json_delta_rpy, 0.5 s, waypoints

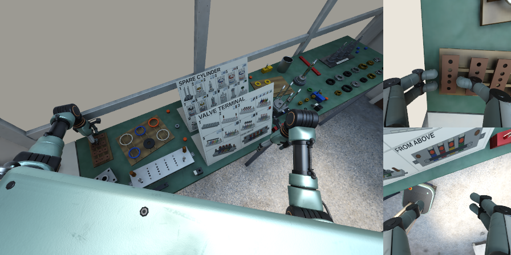R 459 -300 123, 0 0 -100, 35 -94 0, 88, tips 0 -53 146, 12 52 147, -12 52 147. L 414 601 17, 1 1 -100, -80 -60 -1, 31, tips 0 24 129, 12 -24 131, -12 -24 130. Base. Camera 120 12 788, 50 8 -86, 17 -99 0

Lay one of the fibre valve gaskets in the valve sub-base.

{"right": {"position": {"x": -0.2, "y": 0.1, "z": 0.1}, "thumb": {"thumb_x": 0.0, "thumb_y": -0.2, "thumb_z": 0.0}, "index": {"index_x": 0.0, "index_y": -0.2, "index_z": -0.1}, "middle": {"middle_x": 0.0, "middle_y": -0.2, "middle_z": -0.1}}, "left": {"position": {"x": -0.7, "y": -0.3, "z": -3.9}, "grip": 0.16, "thumb": {"thumb_x": 0.0, "thumb_y": -2.3, "thumb_z": 0.5}, "index": {"index_x": 0.0, "index_y": 8.1, "index_z": 0.0}, "middle": {"middle_x": 0.0, "middle_y": 8.1, "middle_z": 0.0}}, "base": {"forward": 0.0, "left": -0.1, "turn_left": 0.0}}
